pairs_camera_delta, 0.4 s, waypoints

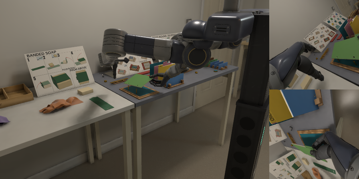R 111 -75 1454, -92 -10 37, 15 80 59, 0, tips 14 38 124, 19 52 125, 4 54 125, -13 52 122, -28 52 109. L -116 -123 1344, 6 59 81, -4 81 -58, 96, tips 15 12 123, 21 -106 124, 4 -106 125, -13 -107 122, -28 -104 102. Base. Camera 583, -2 -93 -38

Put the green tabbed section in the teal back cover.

R: position x=-2 y=+13 z=+5 rotation rx=+0.0 ry=+1.2 rz=+3.9 grip=+1 thumb thumb_x=+3 thumb_y=+22 thumb_z=-9 index index_x=+1 index_y=-14 index_z=-6 middle middle_x=+0 middle_y=-1 middle_z=+0 ring ring_x=+1 ring_y=-2 ring_z=-1 little little_x=+0 little_y=+0 little_z=+0 | L: position x=+1 y=+1 z=-1 | base forward=+0 left=+0 turn_left=+0.0
